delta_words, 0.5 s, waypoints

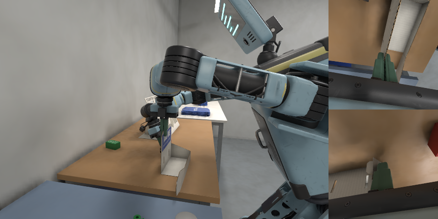R 7 364 931, 40 90 -16, 28 5 96, 0. L 5 239 785, 0 100 0, 96 -1 -27, 1. Base. Camera 407, 0 17 99, 100 -2 0

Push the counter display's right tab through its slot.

R right 1 down 12 near 13 tipaway 3 ccw 1 L down 4 near 1 tipaway 0 close 1 B499500500
